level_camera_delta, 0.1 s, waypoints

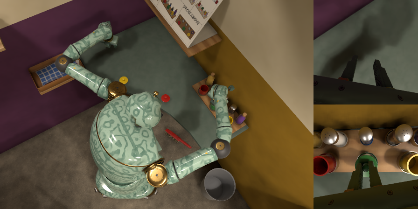R 397 1370 629, 20 96 18, 68 -1 -73, 15. L -240 1369 1015, 5 97 25, 97 1 -24, 37. Base. Camera 1451, 3 91 41, 100 -3 0

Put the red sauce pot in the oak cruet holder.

R500516500499500503486 L503500501500502500500 B500500500
